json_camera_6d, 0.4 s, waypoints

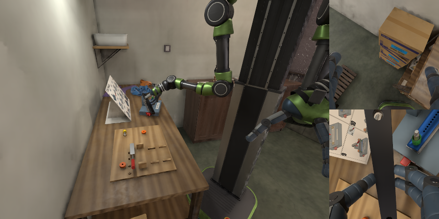R -120 -53 1133, -55 64 54, 74 6 67, 23, tips 0 -20 144, 12 21 146, -12 21 146. L 278 96 346, -48 88 -5, -69 -34 64, 126, tips 0 75 145, 12 -74 147, -12 -74 147. Base. Camera 618, 2 -89 -45
{"right": {"position": [-0.120, -0.053, 1.133], "rotation": [-0.399, -0.768, 0.501, 0.737, 0.057, 0.674], "gripper": 0.023, "thumb": [0.000, -0.020, 0.144], "index": [0.012, 0.021, 0.146], "middle": [-0.012, 0.021, 0.146]}, "left": {"position": [0.278, 0.096, 0.346], "rotation": [-0.548, -0.338, -0.765, -0.687, -0.340, 0.642], "gripper": 0.126, "thumb": [0.000, 0.075, 0.145], "index": [0.012, -0.074, 0.147], "middle": [-0.012, -0.074, 0.147]}, "base": [0.000, 0.000, 0.000]}

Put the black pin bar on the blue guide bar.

{"right": {"position": [-0.063, -0.126, 1.215], "rotation": [-0.005, -0.562, 0.827, 0.960, 0.229, 0.161], "gripper": 0.008, "thumb": [0.000, 0.008, 0.131], "index": [0.012, -0.005, 0.135], "middle": [-0.012, -0.005, 0.135]}, "left": {"position": [0.278, 0.096, 0.346], "rotation": [-0.547, -0.338, -0.765, -0.687, -0.340, 0.642], "gripper": 0.126, "thumb": [0.000, 0.075, 0.145], "index": [0.012, -0.074, 0.147], "middle": [-0.012, -0.074, 0.147]}, "base": [0.000, 0.000, 0.000]}
